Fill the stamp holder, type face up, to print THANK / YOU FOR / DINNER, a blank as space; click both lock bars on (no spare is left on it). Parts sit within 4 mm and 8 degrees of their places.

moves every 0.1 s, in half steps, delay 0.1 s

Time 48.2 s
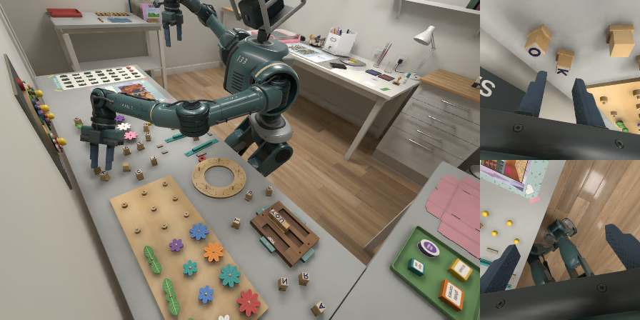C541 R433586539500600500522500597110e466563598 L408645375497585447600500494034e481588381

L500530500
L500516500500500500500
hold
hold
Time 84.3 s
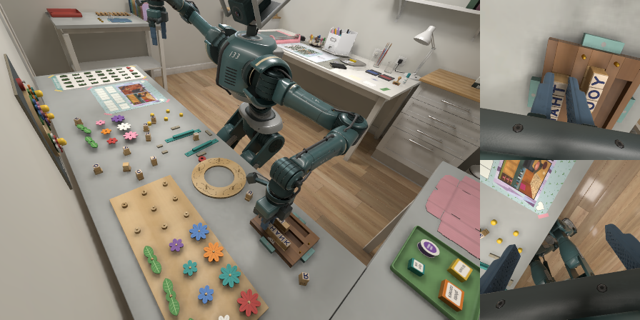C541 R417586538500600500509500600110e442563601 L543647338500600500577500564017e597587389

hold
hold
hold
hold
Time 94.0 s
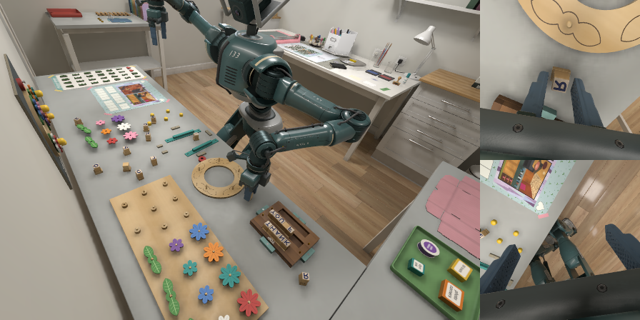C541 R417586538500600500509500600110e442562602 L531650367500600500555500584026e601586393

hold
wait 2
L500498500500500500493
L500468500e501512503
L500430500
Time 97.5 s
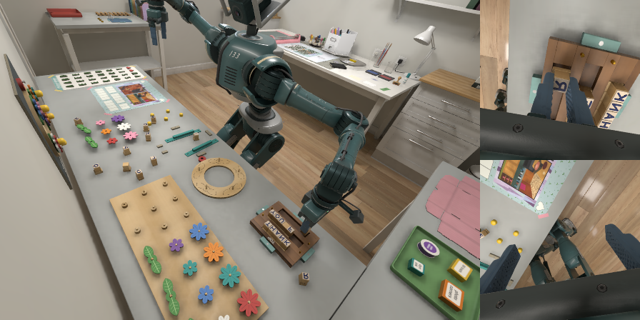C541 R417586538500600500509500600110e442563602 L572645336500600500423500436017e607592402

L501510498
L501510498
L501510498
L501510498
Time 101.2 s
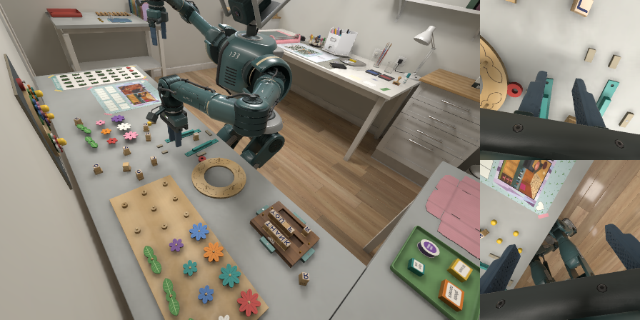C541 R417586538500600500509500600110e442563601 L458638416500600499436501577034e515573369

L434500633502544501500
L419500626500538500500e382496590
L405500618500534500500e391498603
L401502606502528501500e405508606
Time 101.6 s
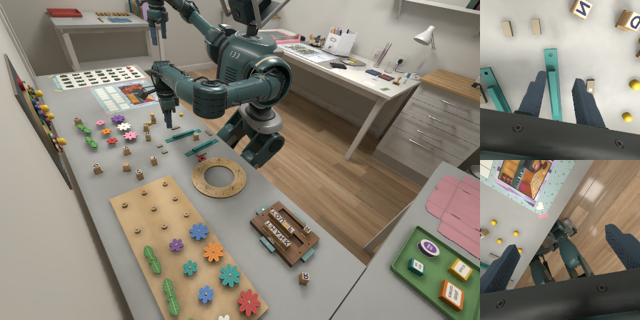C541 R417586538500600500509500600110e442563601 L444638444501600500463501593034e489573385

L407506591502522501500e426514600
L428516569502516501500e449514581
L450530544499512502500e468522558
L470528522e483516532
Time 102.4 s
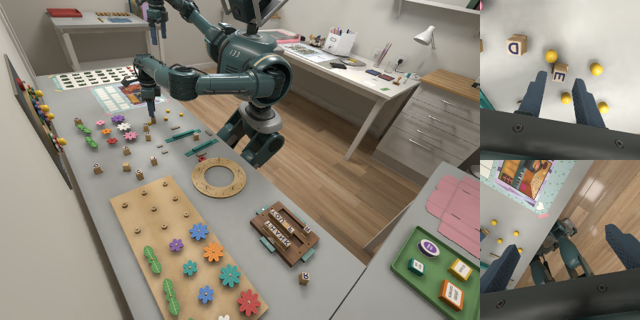C541 R417586538500600500509500600110e442562602 L422643466500600500483500598034e470577410

hold
hold
L498518499
L497534501500498500500
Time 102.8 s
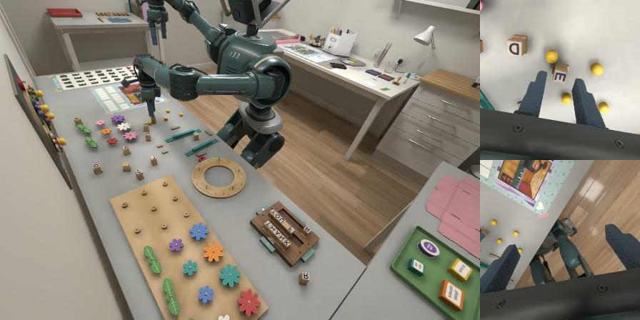C541 R417586538500600500509500600110e442563601 L422643466500600500483500598034e470577410

L499538502
L500528500
L500516500
hold
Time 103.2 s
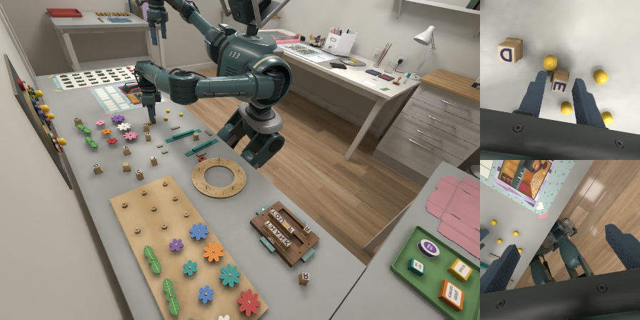C541 R417586538500600500509500600110e442563602 L421650466500600500482500598034e470581410

hold
hold
L500500500500500500477
hold
hold
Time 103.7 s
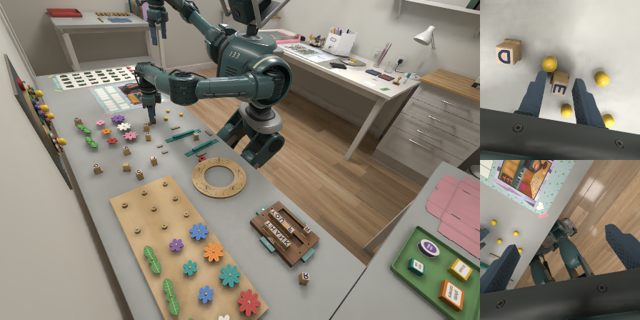C541 R417586538500600500509500600110e442563602 L421650466500600500482500598030e470581410

hold
hold
hold
L502478501500500500493
L502440501
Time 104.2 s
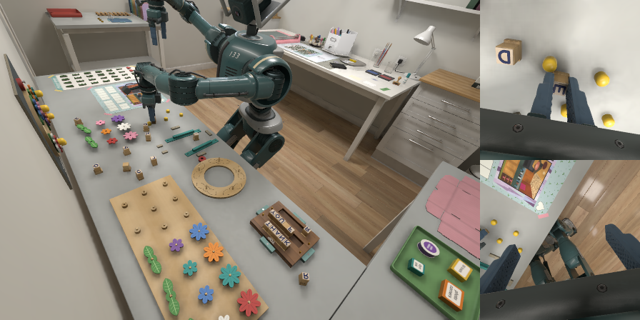C541 R417586538500600500509500600110e442563602 L421650466500600500482500598017e470581410

L510422492
L526436476500502500500
L552462449500506500500e534474439
L577484423498510499500e559478410
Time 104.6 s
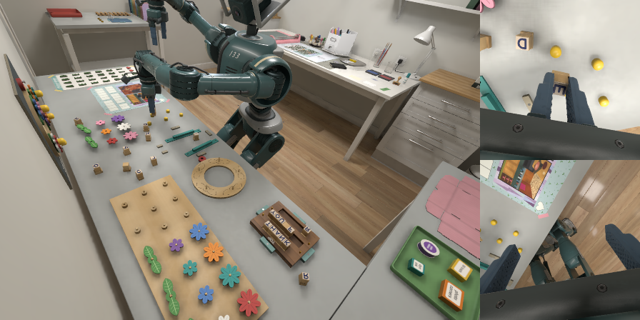C541 R417586538500600500509500600110e442563602 L424638464500600500482500598017e472575407

L596498404498512499500e580486394
L600502392499514497500
L593500385499518497500
L579502377499520497500
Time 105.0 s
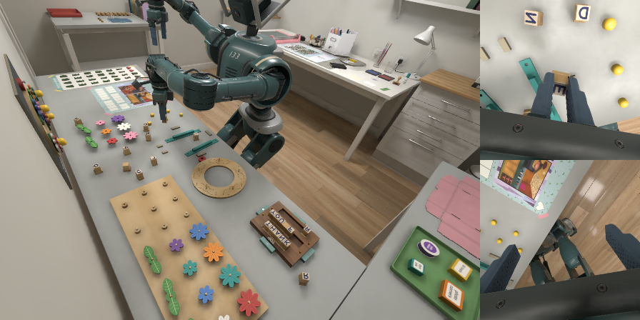C541 R417586538500600500509500600110e442563601 L442635446499600500490500600017e487572386

L568502368498522499500e627504420
L558502362498522499500e631508434
L553500362499524497500e628506451
L555502363499526497500
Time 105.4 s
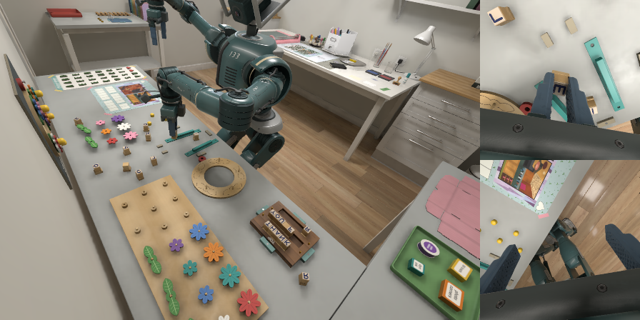C541 R417586538500600500509500600110e442563602 L456635420499600500505500600017e513574370

L563502368498526499500
L576500373498526499500
L586500381498524499500
L595502389498524499500
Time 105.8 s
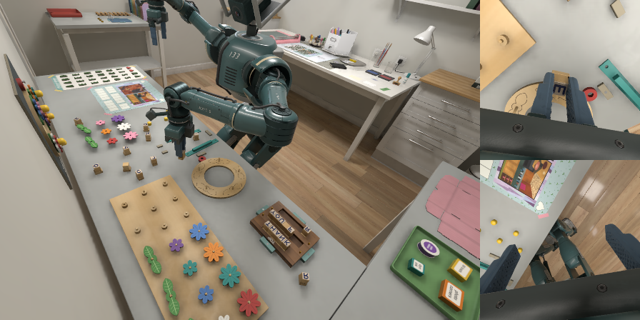C541 R417586538500600500509500600110e442563601 L470635392500600500524500597017e540577364

L606502398500526500500
L613500409500526500500
L621500419498526499500
L627502429499526497500
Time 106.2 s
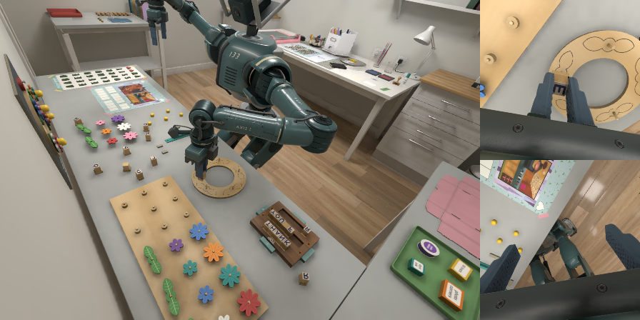C541 R417586538500600500509500600110e442563601 L492635371499600501541500591017e567581369

L633502442499526497500e610524566
L638502453498526499500e602530575
L639500463498526499500e595530583
L642500469501524498500e584526588
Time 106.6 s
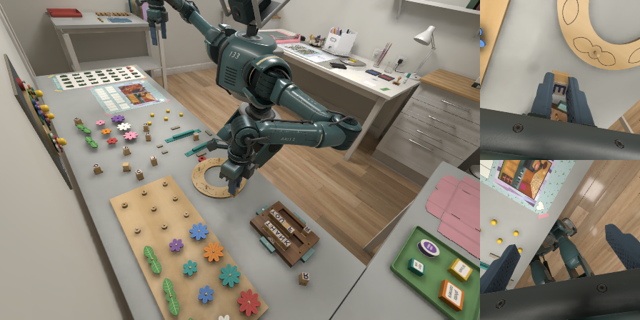C541 R417586538500600500509500600110e442563601 L519636358499600500557500582017e590586382

L641500468501524498500
L640502458500522500500
L626502450498520499500
L611502443498518499500e519502530
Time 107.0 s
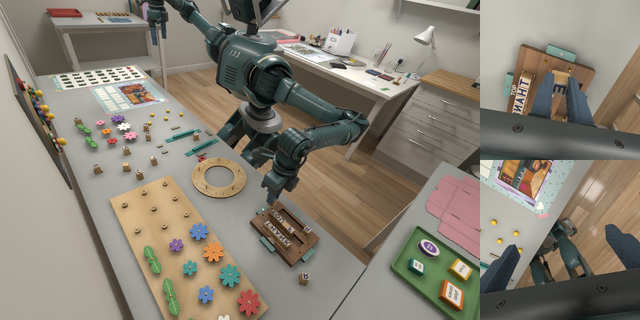C541 R417586538500600500509500600110e442562602 L549636351499600500570500572017e605590400

L584504450499514497500e507502511
L554508465
L529522480498504499500
L511546490
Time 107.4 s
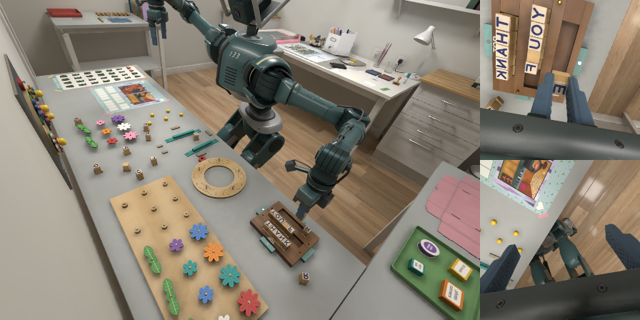C541 R417586538500600500509500600110e442563602 L568636341500600500576500565017e608590404

L499546497
L498526499500500500500
hold
hold
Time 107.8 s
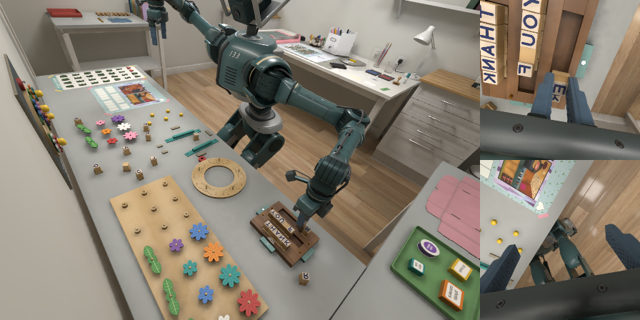C541 R417586538500600500509500600110e442563602 L569644340500600500577500564017e608591404

hold
L498502499
L498504496
L498508496
L499508497
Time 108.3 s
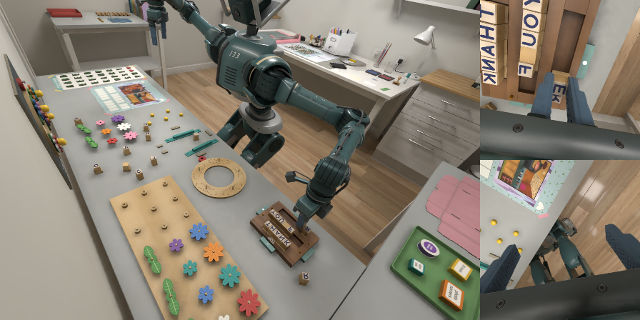C541 R417586538500600500509500600110e442563602 L569645340500600500577500564017e608591404

L500508500
L501510498
L501510498
L501510498
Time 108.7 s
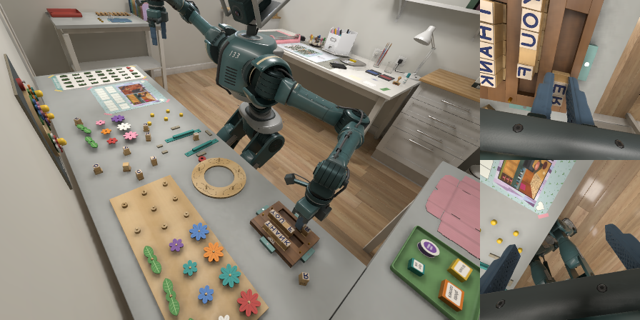C541 R417586538500600500509500600110e442563602 L569647340500600500577500564017e608591404

L500508500e498508499
L500506500
hold
hold
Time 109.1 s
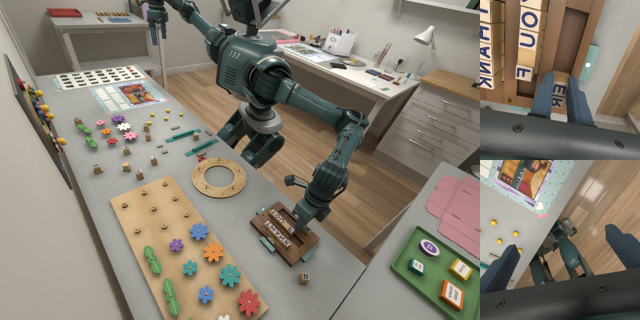C541 R417586538500600500509500600110e442563602 L569648339500600500577500564017e608592404

L500500500
hold
hold
hold
L500500500500500500517
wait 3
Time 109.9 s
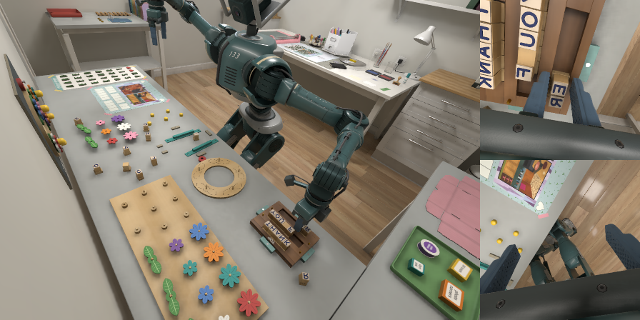C541 R417586538500600500509500600110e442563601 L569648339500600500577500564032e608592404

L500488500
L500458500
L492440505500498500500
L476456516500496500500
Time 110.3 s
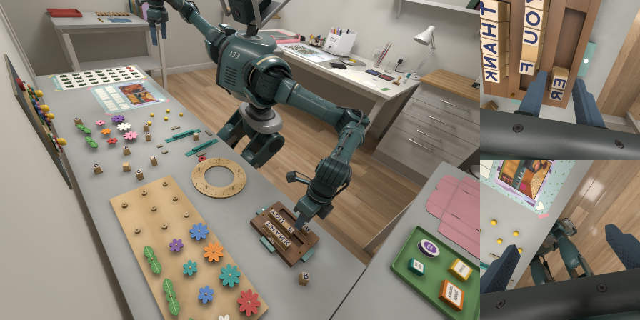C541 R417586538500600500509500600110e442563601 L569642339500600500577500564034e608591404

L448480532500492500500e498502496
L412494550500486500500e490504485
L382498560500480500500e481506470
L367500558502478501500
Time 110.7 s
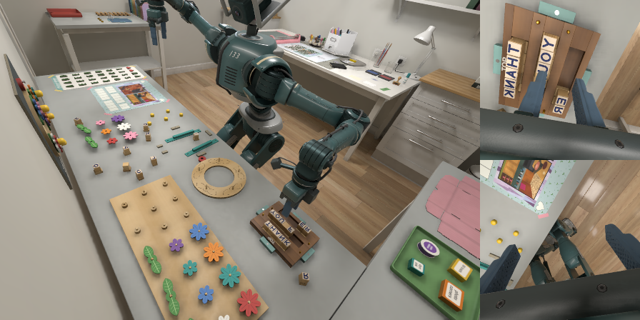C541 R417586538500600500509500600110e442563602 L555638347500600499571501570034e607590402

L362498547502476501500
L356500537502472501500
L354500533500470500500
L357500540500470500500
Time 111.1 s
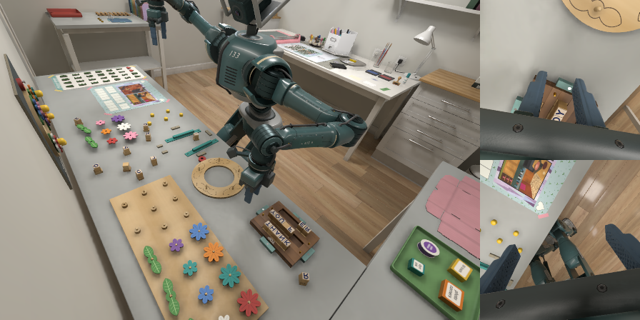C541 R417586538500600500509500600110e442563602 L526638356500600500557500582034e597588389

L362498547499472502500
L366498559501472503500
L371498571501470503500
L378500583502470501500
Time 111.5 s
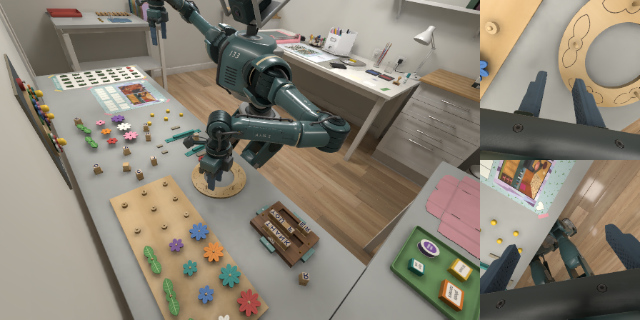C541 R417586538500600500509500600110e442563602 L497638367500600500540500592034e575583372

L386500592502470501500e372476467
L394498602501470503500e372472479
L402498612499470502500
L412500619500470500500
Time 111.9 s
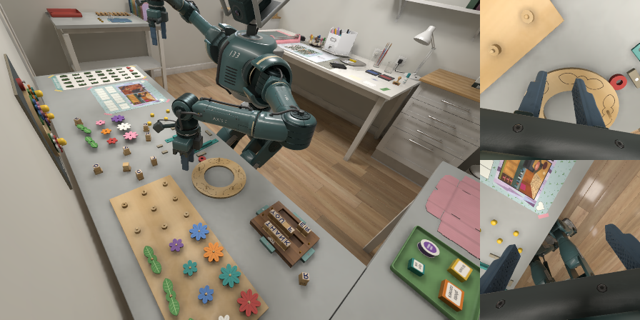C541 R417586538500600500509500600110e442562602 L474638387500600500519500598034e548578365

L415500622502472501500
L413498618501472503500e363484529
L406498614501474503500e361486545
L395500605502476501500e364488558
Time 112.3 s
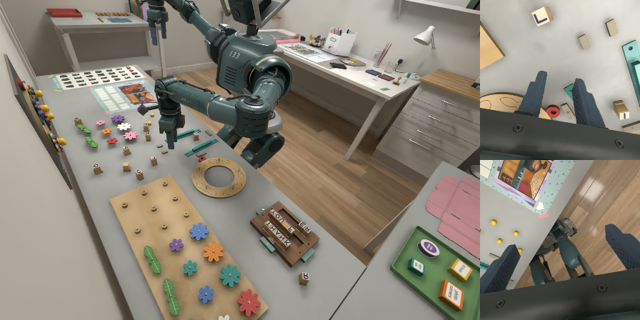C541 R417586538500600500509500600110e442563601 L455638412500600499499501600034e519574367

L390502593502480501500
L397506578502484501500
L413512562502488501500
L438524540502492501500
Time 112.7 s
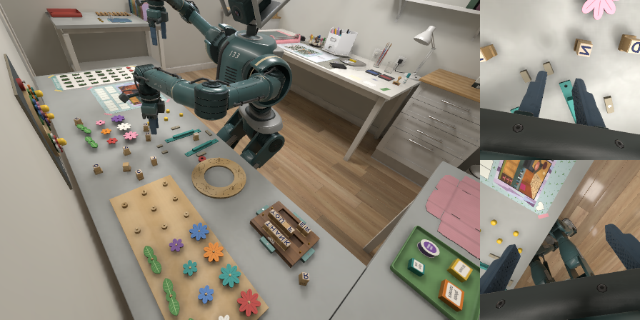C541 R417586538500600500509500600110e442563602 L434639430501600500486500599034e493573381

L463528522499494502500
L484520507
hold
hold
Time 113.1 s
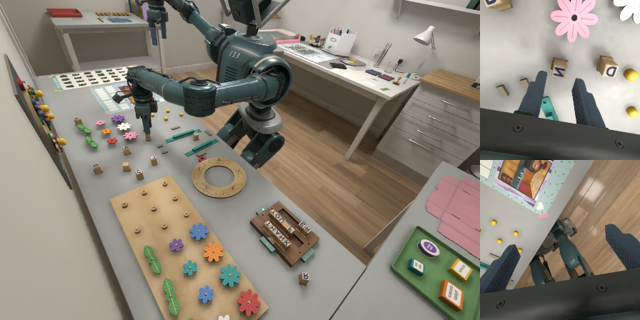C541 R417586538500600500509500600110e442563602 L427643435500600500482501598034e485576388

hold
hold
L498518499
L498534496
L498538496
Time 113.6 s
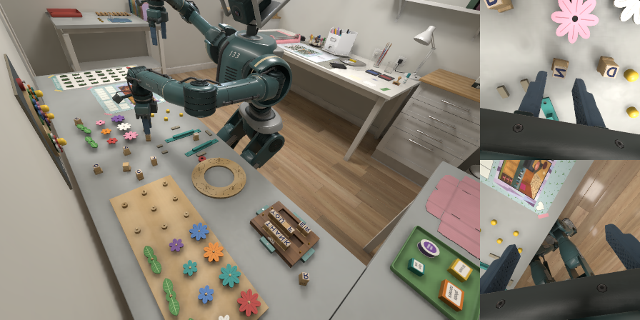C541 R417586538500600500509500600110e442563602 L427644434500600500482500598034e485577388

L498528499e500510500
L500516500e500504500
L500506500e500500500
Le500500500
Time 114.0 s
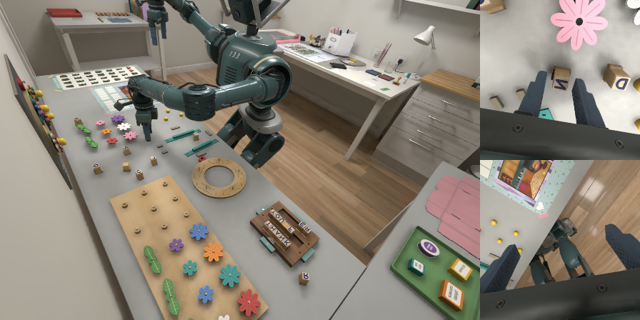C541 R417586538500600500509500600110e442563602 L427650434500600500482500598034e484580388

hold
L500500500500498500477
hold
hold
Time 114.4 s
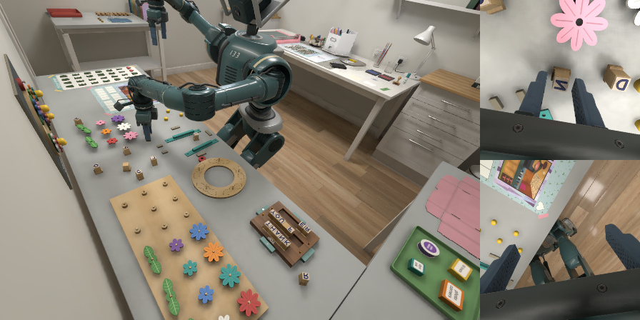C541 R417586538500600500509500600110e442562602 L427650434500600500482500598029e484580388

L500500500
hold
hold
L500494500500500500493
L500460500
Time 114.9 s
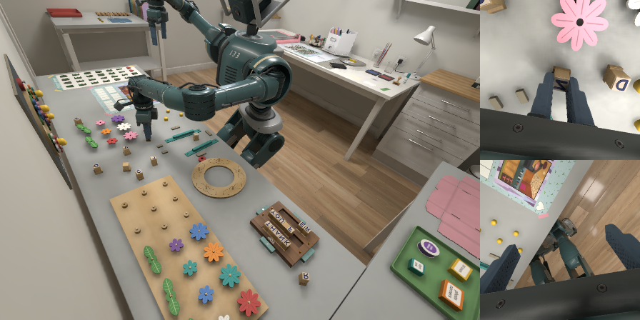C541 R417586538500600500509500600110e442562602 L427650434500600500482500598017e484580388

L504428498
L522426487500496500500e522456483
L543448472500490500500
L573476448500480500500
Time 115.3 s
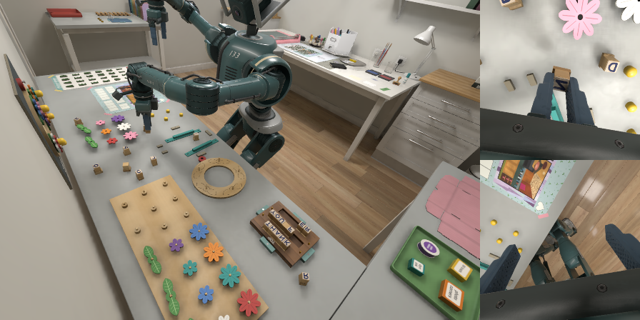C541 R417586538500600500509500600110e442563602 L429638432499600500480500598017e486574387

L600492427501470498500
L612500411501462498500
L611502406500458500500e633500435
L601502395500452500500
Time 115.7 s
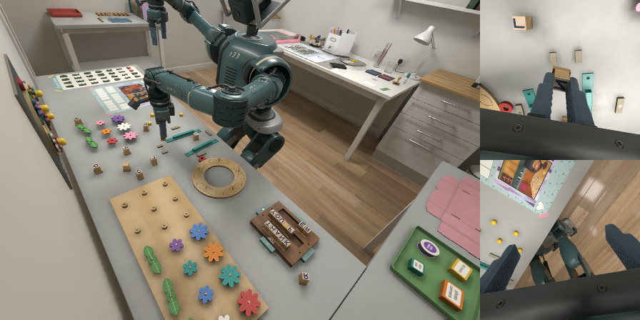C541 R417586538500600500509500600110e442563601 L450636417499600500458500591017e505572373

L590502386501448498500
L583502382501446498500
L583502382500444500500
L588500385498444499500
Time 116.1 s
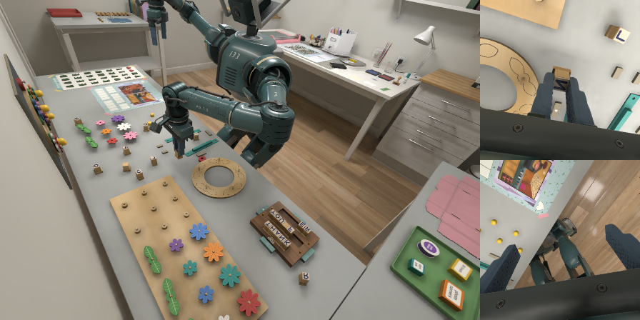C541 R417586538500600500509500600110e442563601 L468636394499600501428499570017e534575365

L596500392498444499500
L603500403500444500500
L611500413500442500500
L619502422501442498500
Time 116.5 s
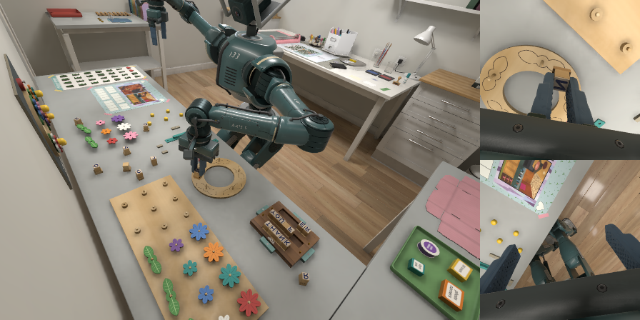C541 R417586538500600500509500600110e442563601 L489636372499600500406499535017e561580367

L624502430501444498500
L630502443500444500500e603534565
L636500453498444499500e598540573
L637502466500444500500
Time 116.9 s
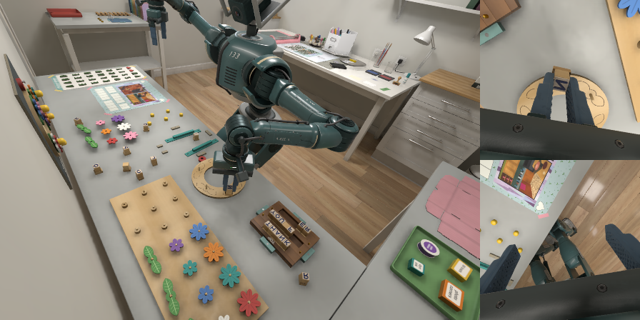C541 R417586538500600500509500600110e442563601 L516636359499600500400499494017e585586378

L639502472501444498500
L640502470501446498500
L636502465500448500500e557502576
L623500460500456500500e539490556
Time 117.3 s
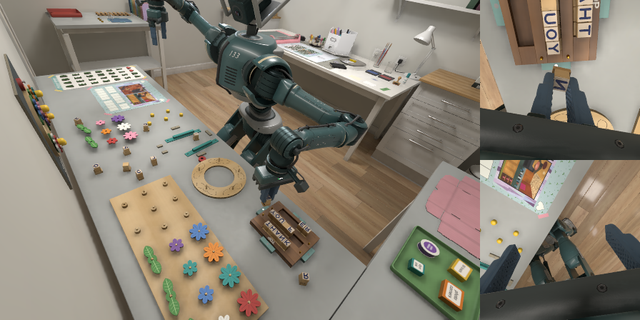C541 R417586538500600500509500600110e442563602 L545636352499600500410500456017e602592395

L601500456499464497500e523492535
L571504463499476497500
L543514475500486500500
L519532488
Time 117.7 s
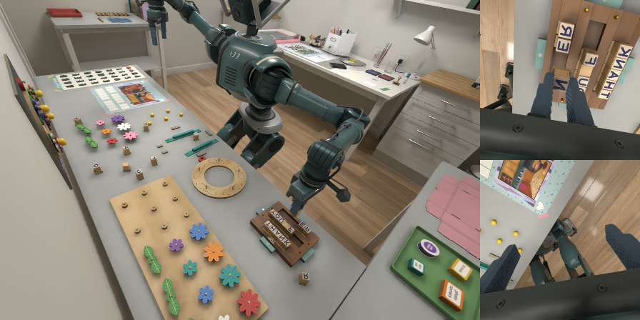C541 R417586538500600500509500600110e442563601 L564637345500600500423500436017e608591404

L503548495
L498538499
hold
hold
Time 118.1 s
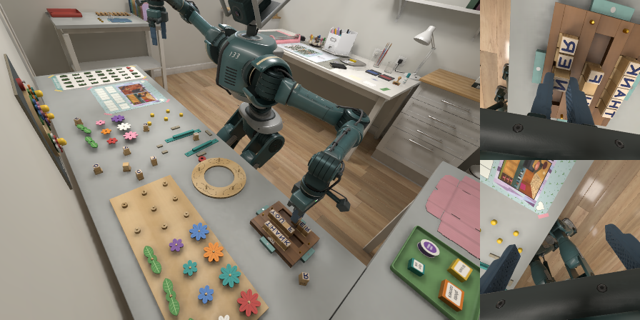C541 R417586538500600500509500600110e442563601 L566644344500600500423500436017e608591405

hold
L501502498
L504504498
L507508497
L504508498
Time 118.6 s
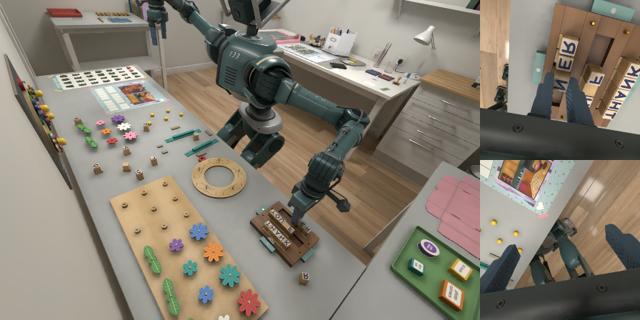C541 R417586538500600500509500600110e442563601 L566644343500600500423500436017e608591405

L501510498
L500510500
L501510498
L501510498
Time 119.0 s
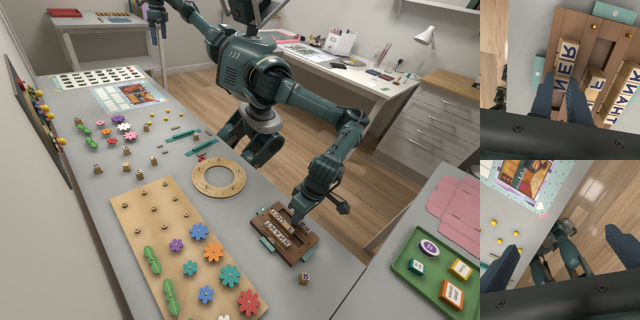C541 R417586538500600500509500600110e442563601 L566646343500600500423500436017e608591405

L501510498
hold
hold
hold
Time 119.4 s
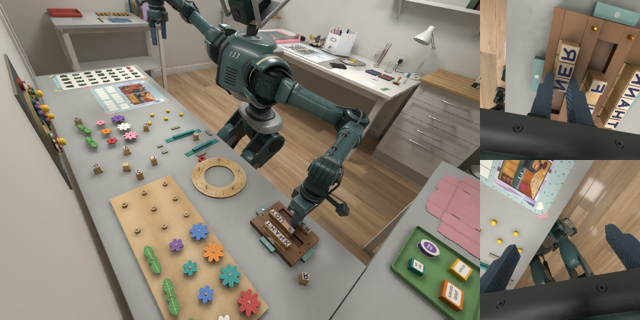C541 R417586538500600500509500600110e442563601 L567647343500600500423500436017e608591405

L500500500
hold
hold
hold
L500500500500500500517
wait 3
